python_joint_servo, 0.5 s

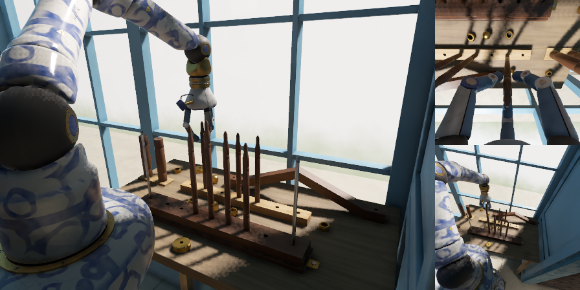R joints -40 46 -46 91 37 59 -78, 562 84 196, 0 0 -100, 49 87 0, 21, tips 0 -18 147, 16 9 147, -16 9 147. Torso joints 571. Base. Camera -124 -413 473, 79 51 -34, 53 -85 -4
arm.servo_j([-0.702, 0.797, -0.806, 1.594, 0.650, 1.033, -1.354])
arm.gripper.move(0.021)
arm.move_thumb(0.000, -0.018, 0.147)
arm.move_index(0.016, 0.009, 0.147)
arm.move_middle(-0.016, 0.009, 0.147)
torso.move(0.571)
base.move(0.000, 0.000, 0.000)

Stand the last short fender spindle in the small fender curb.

arm.gripper.move(0.000)
arm.move_thumb(0.000, -0.012, 0.145)
arm.move_index(0.009, 0.005, 0.144)
arm.move_middle(-0.007, 0.004, 0.144)
